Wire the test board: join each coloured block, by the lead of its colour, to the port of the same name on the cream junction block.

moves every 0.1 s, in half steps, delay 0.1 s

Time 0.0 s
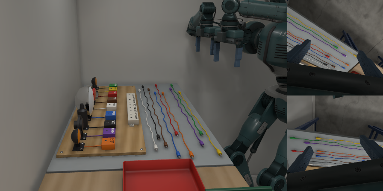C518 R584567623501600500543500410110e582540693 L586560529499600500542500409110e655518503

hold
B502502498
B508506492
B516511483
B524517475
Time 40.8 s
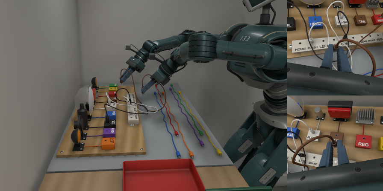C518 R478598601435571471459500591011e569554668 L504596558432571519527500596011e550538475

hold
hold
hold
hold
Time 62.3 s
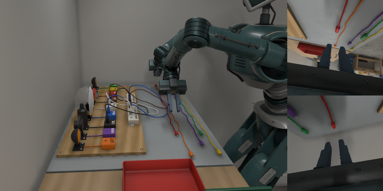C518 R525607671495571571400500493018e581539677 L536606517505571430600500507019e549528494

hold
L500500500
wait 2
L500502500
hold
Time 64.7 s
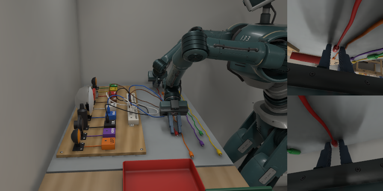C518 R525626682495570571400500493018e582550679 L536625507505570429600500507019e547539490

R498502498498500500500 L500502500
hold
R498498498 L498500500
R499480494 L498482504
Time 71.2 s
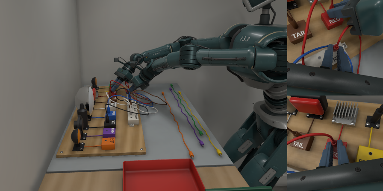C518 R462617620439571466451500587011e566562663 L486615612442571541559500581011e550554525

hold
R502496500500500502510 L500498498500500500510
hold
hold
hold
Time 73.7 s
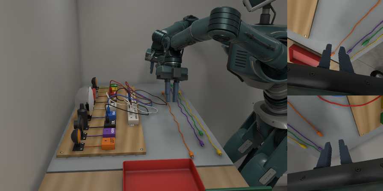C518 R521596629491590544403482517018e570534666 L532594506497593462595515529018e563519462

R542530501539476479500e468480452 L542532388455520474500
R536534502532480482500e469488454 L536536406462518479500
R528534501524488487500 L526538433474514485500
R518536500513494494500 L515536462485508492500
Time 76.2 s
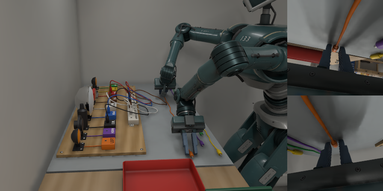C518 R533626641495570571400500493018e561544657 L544625466505570429600500507018e564542450

hold
hold
hold
hold
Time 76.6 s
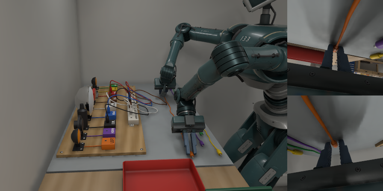C518 R533626641496570571400500493015e561544657 L545625466504571430600500507011e565542449

hold
R498500500 L500498500
R498482496 L498480502
R499460488498500502500 L493456505502498502500
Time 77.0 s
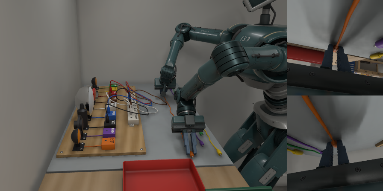C518 R533626640495571571400500493011e561543657 L545624466505571430600500507011e565542449

R497438471489506507500 L487436510509492509500
R493426457480514512500 L478424513516484516500
R490430446472520517500 L470430512525476523500
R489442438465524520500 L465444510531472530500
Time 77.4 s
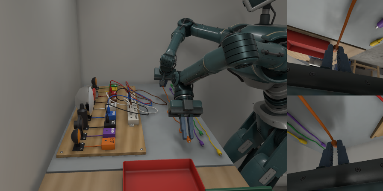C518 R531612633495578563400493501011e563537659 L541610469503578437598508516011e570535445

R486452432461526521500e513476510 L461454509532470532500
R482460429461526523500 L458460511532470532500
R481466425461526523500 L452466510532470532500
R482470419461526523500 L450472510532472532500
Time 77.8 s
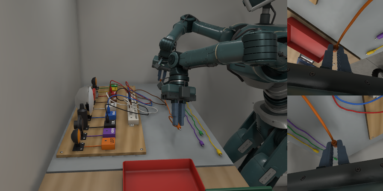C518 R528601618490591539405479524011e566532661 L532600471495591459588524542011e580533438

R478474415459526525500 L448476510532470532500
R478480415459524523500 L446480510532470532500
R476484414461524523500 L444484509532470532500
R474488412461526523500e488502484 L443488507532470532500e520508488
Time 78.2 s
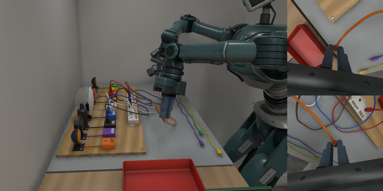C518 R524596599478597513417475550011e565532661 L520594473479596480568529567011e585535433

R474492414461526523500 L443492507532472532500
R474494418461526525500 L445494507532472534500
R475498420459526525500 L445498507532470534500
R475500424459524523500 L447502508532470532500
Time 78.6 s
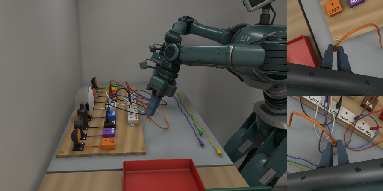C518 R518594580461592491434479572011e562534657 L508593475458591496544524587011e589537431

R472504430461526523500 L447504506532470532500
R472506436461526523500 L449506504532472532500
R471508440465522522500e481534476 L451508504529476530500
R470510448472518517500e480534467 L451510504523480523500
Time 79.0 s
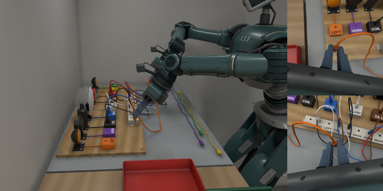C518 R512595565443578475452493588011e558541653 L496594476437577506519508598011e591542429

R470514462483512510500e483526472 L455512503514486514500
R475514477493504505500 L466514502507494507500
R485508490 L482508502
hold
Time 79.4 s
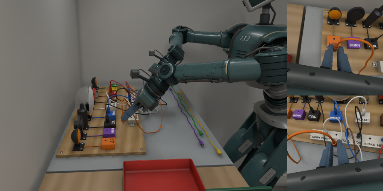C518 R506598557436571471459500591011e555547647 L487596477430571508510500599011e587544431

hold
hold
hold
hold
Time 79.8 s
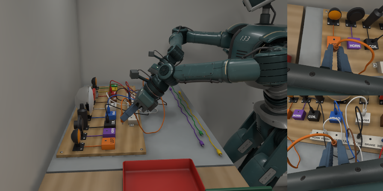C518 R506598557436571471459500591011e554547646 L487596477430571508510500599011e587544431

hold
R477498491 L476500501
R456502483 L453502504e459490525
R450514478 L445516507
R452526480 L447526506
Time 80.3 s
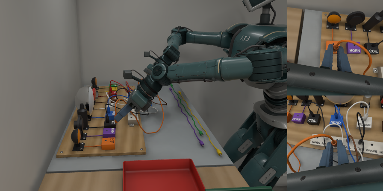C518 R499599555436571471459500591011e553547644 L480597477430571508510500599011e582543434

R464540483 L461540503
R475550489 L473548503
R487546494 L486546502
R494538497e499516494 L494538501
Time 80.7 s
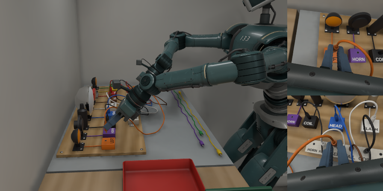C518 R492608551436571471459500591011e551553638 L472606478430571508510500599011e574546439

R500530500 L498528500
R500522500 L502520500
R500516500 L502514500
R500514500 L500514500
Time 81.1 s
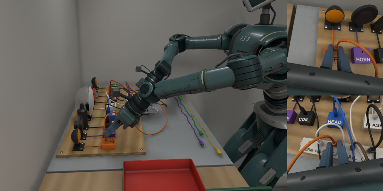C518 R492614551436571471459500591011e551556636 L472612478430571508510500599011e573549440

R500516500 L500516500500500498500e495496505
R500518500500500498500 L500520500e491498507
R500524500500500496500 L500526500498500496500e493506505
R498530500503500494500 L500534500499500494500
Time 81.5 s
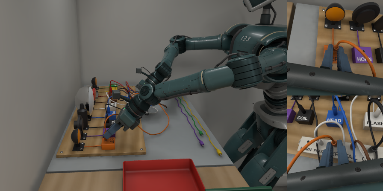C518 R492616551435570471459500591011e551558636 L472613478429570507510500599011e572549441

R498536500 L500540500499500492500
R498542500503500492500 L500544500
L500542500
R500536500
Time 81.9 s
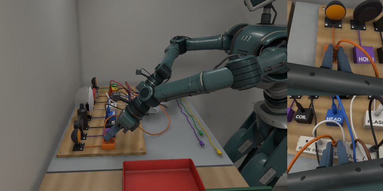C518 R492617551435570471459500591011e551559636 L471615478429570507510500599011e571550442

hold
hold
R500522500503500494500 L500524500501500494500
R500510500502500496500 L500512500500500496500
R500502500500500496500 L500504500
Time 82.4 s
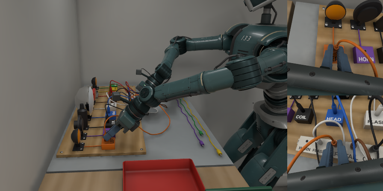C518 R492617551435570471459500591011e551559636 L471615478429570507510500599011e572550441

R500498500500500498500 L500500500500500498500
R500496500 L500498500
hold
hold
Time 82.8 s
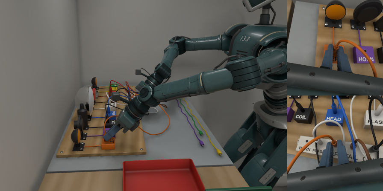C518 R492617551436571471459500591011e551559636 L471615478430571507510500599011e572550441

hold
R500496500500500502510 L500498500500500500510
hold
hold
hold
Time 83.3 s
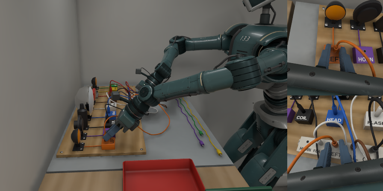C518 R492616551435570471459500591021e551558636 L471614478430571507510500599021e572550441

R502500502 L502498500
R509484507 L510482499
R516462514500500498500e504472519 L522460499
R528446532506496497500e508450533 L544442503495506495500
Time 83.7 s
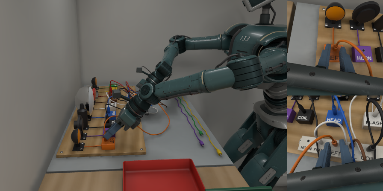C518 R493614552436571471459500591021e551558637 L473611478430571507510500599021e573549440

R540438549513492494500 L562432507488512486500
R550442569524484485500 L571440511477520477500e528456485
R552450583535478478500 L577452513469528470500e517452496
R553462591539474475500 L579464514466530466500
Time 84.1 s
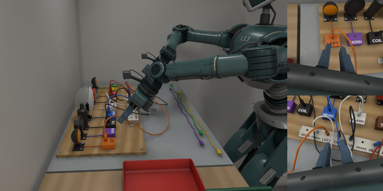C518 R502600565444579476450491586021e555545647 L487598480440579505522511597021e580542435

R553470593541474475500 L581472516466530466500
R555476597541474475500 L582480518466532466500
R556484604542472473500 L584484518466532466500
R555490607542472473500 L586490521466530466500
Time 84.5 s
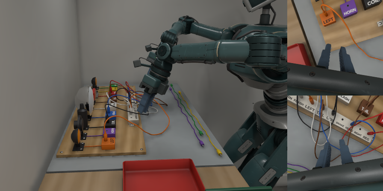C518 R514594586463593493432478569021e563534657 L505592483461592494548526584021e581534436

R555494609543474475500e536474535 L586494521466530466500
R555498611543474475500 L586500521466530466500
R555502609542474473500 L586504521466530464500e472470533
R553510607542474473500 L584508520466530464500e467472538
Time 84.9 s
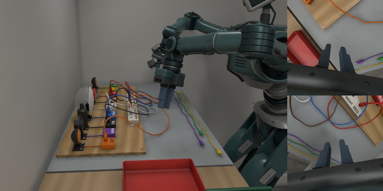C518 R526593610480596517415474545021e571529666 L524591488482595476573530562021e578529440

R550512605543472475497 L580512520466532466497e462478544
R546516598543472475500 L574516519466532466500
R543520592543474475500 L568520518466530466500
R538524583541474475500 L563524516466530466500
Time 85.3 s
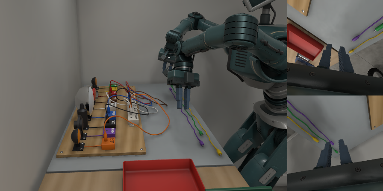C518 R537596632491589544404481519018e577530672 L542594492497588453591521535018e570524449

R535526575541474475500 L557526515468528468500
R530532564537476478500 L549530514471526472500
R524536553530482484500 L539534511477522477500
R516536536517490490500 L529538508486512484500
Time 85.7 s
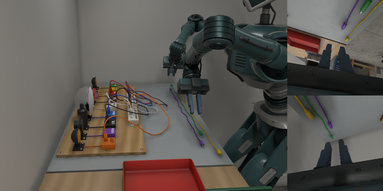C518 R545602647495575566400496496018e579532674 L553601495504574433599505511018e559525464

R510532519509494495500e494508497 L516534504495506493500
R505518507 L506520501498502498500
R500504500
hold
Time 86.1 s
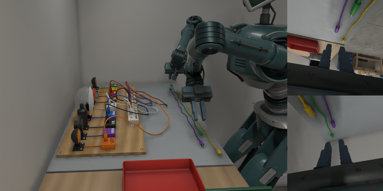C518 R546607651494570571400500492018e578535674 L556606496505570429600500507018e554530470

hold
R500500500
hold
R499508508 L501508492
R497520522 L503520478
R496536532 L504534468
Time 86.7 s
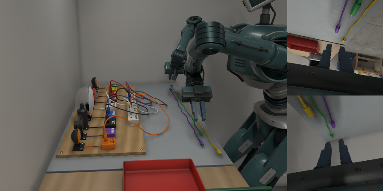C518 R546608652494571571400500492018e578535674 L556607495505571429600500507018e554530470

R494546535 L502546466e502520482
R494550530e510534513 L502550470e499522488
R498548520e507540511 L501548478
R499540512 L501540488
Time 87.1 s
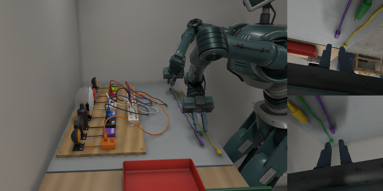C518 R545617659495571571400500492018e580540677 L557616488505571429600500507018e555535466

R499528506 L500528496
R500518502 L500518498
R498508500 L500510500
R496504500e503512504 L500504500
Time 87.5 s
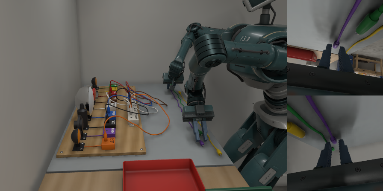C518 R545624661495571571400500492018e580545677 L557623486505571429600500507018e554539466

R496504500e503514504 L500504500
R500508500e502512502 L500508500
R500512500 L500512500
R500510500 L500510500
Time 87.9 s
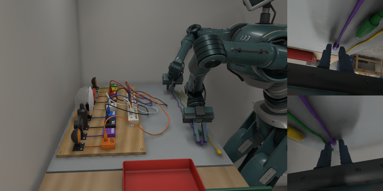C518 R545626661495571571400500493018e580547677 L557624486505571429600500507018e554540466

R500506500
hold
hold
R502504500
R504502500498500500482 L500502500502502500482
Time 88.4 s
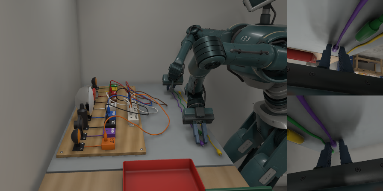C518 R545626661494570571400500492018e580548677 L557625486505570429600500507018e554540467

hold
hold
R500502500
R500498500 L498498500
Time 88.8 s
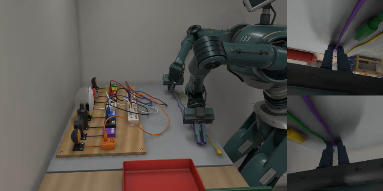C518 R545626661495571571400500492011e580548677 L557625486504571429600500506011e554540466

R499482494 L498482502
R498460484498500502500 L495458505502498500500
R494440465491506505500 L483436510509492507500
R489430444483512510500 L470424512518484516500
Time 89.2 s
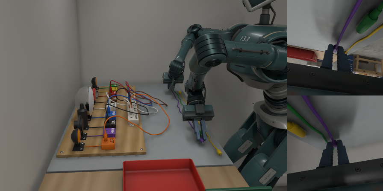C518 R545622659494571570400499492011e581546678 L556621487504571430600500507011e555537465

R485432424472518517500 L462430512525478523500
R481440409463524522500 L456442511531474528500
R476450398461528523500e478476479 L448454510533472530500
R473458392459528523500e475476477 L444460509533470530500
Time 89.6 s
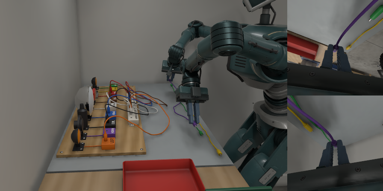C518 R542607643493583555401487507011e580541677 L549605490501584445596514524011e564528454

R470464384459526523500e469484472 L440466509535472530500
R469470377459526523500e464490467 L436470510534472532500
R467476373459526523500e460492461 L432476510535472530500
R465482373459526523500e459496457 L428480509535472530500
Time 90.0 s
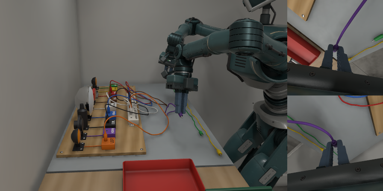C518 R535599617486595529409476534011e573537670 L536597492490594468583526549011e573527445

R465486373461526523500e457500453 L429486507532472532500
R463488373461526525500e458504449 L429488507532472532500
R461492370461526525500e458512447 L429492507535472530500
R459496372459524525500e461516443 L429494507535472530500
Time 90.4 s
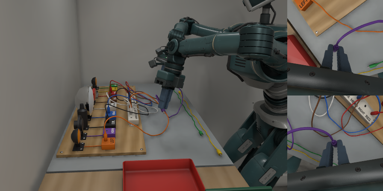C518 R528595589472596505423475559011e563536659 L519593494472595489563527573011e578530440

R460500378459526525500 L429498507534472532500
R460500384458526527500 L433500506534474532500e507518491
R461504392458526527500 L437502504535474530500
R462508401459526525500 L439506505533472530500
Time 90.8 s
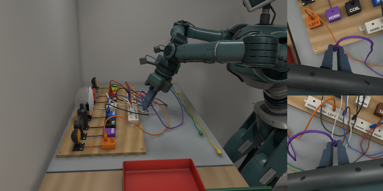C518 R519594561454587483441484579011e554540645 L504593495450587506540517590011e580535437

R461512411465522522500 L439510505529476528500
R459514424474518517500 L439512505523480523500
R464514447485510510500 L451514502514488514500
R471514470 L464514502
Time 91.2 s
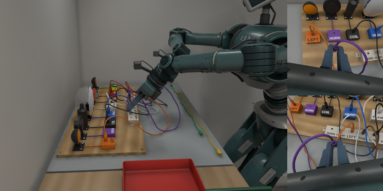C518 R511596541438573472458499591011e549549632 L490594496433573513521502598011e578540437

R483510490500500504500 L480506502
L496502502500500500500
hold
hold
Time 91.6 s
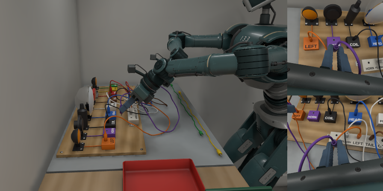C518 R507598537435571471459500591011e548552628 L485596496431571513519500598011e576542438

R500500500
L500500500
hold
hold
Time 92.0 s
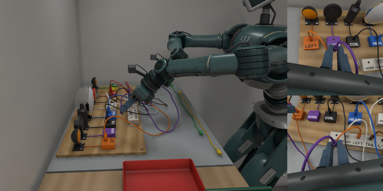C518 R507598537435571471459500591011e548552628 L485596496431571513519500598011e576542438

R479500491e497492488 L477500503
R456502483 L455502509
R448514480 L444514509e462500534
R452528478 L449528508e464504534
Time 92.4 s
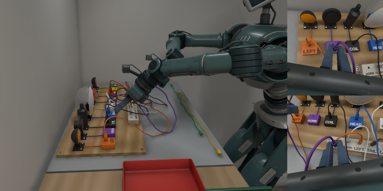C518 R501598535435571471459500591011e548551626 L478597498431571513519500598011e572542441

R464540483 L461540505
R475548489 L475550505
R487546494 L486546502
R494540497 L494538501
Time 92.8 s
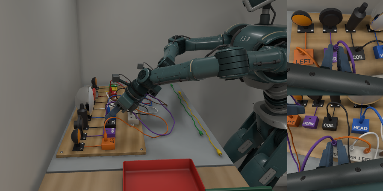C518 R493608531435571471459500591011e548556620 L471606499431571513519500598011e566545448

R500530500 L500530500
R500522500 L500522500
R500516500 L500516500
R500514500 L500512500
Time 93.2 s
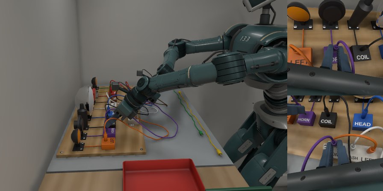C518 R493614531435570471459500591011e548561619 L470612499431571513519500598011e564548449

R500514500500500498500 L500514500
R500520500 L500522500500500498500
R500526500502500496500 L500526500500500496500
R498532500503500494500 L500530500499500494500
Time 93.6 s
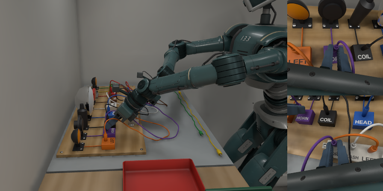C518 R493616531435570471459500591011e548562619 L470614499430570513519500598011e564550449

R498538500503500492500 L500538500
R498540500 L500536500499500494500e491502509
R500536500 L500538500e495502509
hold
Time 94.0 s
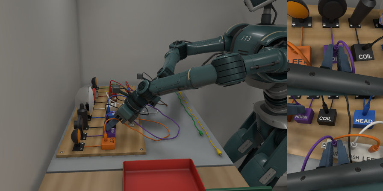C518 R493617531435570471459500591011e548563618 L470615499430570513518500598011e563550450

hold
R500524500503500494500 L500524500501500494500
R500510500502500496500e498492498 L500512500500500496500
R500504500 L500504500
